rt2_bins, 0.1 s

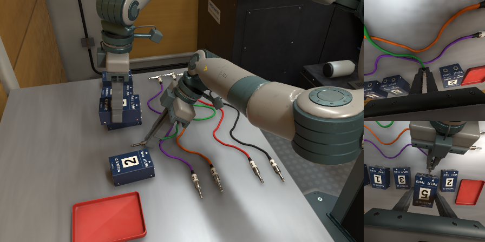R 749 -257 126, 14 -2 -99, 22 97 1, 65. L 678 -224 19, 55 -12 -83, 22 98 0, 11. Camera 838 404 610, -29 -72 -63, -93 37 0

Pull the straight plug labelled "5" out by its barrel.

0 128 128 128 128 128 128 147 128 128 128 128 128 128 203
